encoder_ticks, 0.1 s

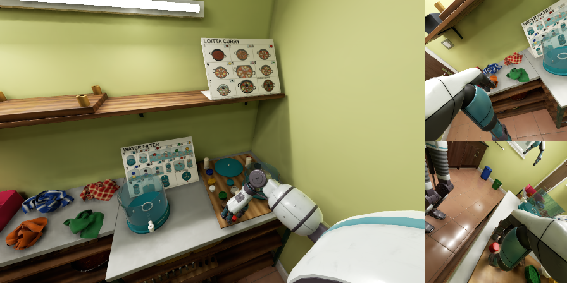R joints 1 39 10 107 75 -86 -76, 454 -399 32, 10 -2 -99, 18 98 0, 36, tips 22 30 153, 34 86 155, 9 86 154. L joints 22 64 -8 129 50 -81 38, 550 372 286, 0 0 -100, -100 0 0, 119, tips 21 13 152, 30 -130 154, 6 -130 154. Torso joints 557. Base. Head -33 31. Camera 119 -49 761, 72 -47 -52, -55 -84 0
2056,2493,2157,3269,2902,1075,1186,36,22,30,153,34,86,155,9,86,154,2296,2775,1960,3516,2612,1126,2484,119,21,13,152,30,-130,154,6,-130,154,557,0,0,2048,1671,2401

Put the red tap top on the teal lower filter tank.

2057,2495,2155,3268,2904,1073,1181,27,22,33,153,34,80,155,9,81,154,2296,2775,1960,3515,2612,1126,2483,119,21,13,152,30,-130,154,6,-130,154,557,0,0,2048,1671,2401
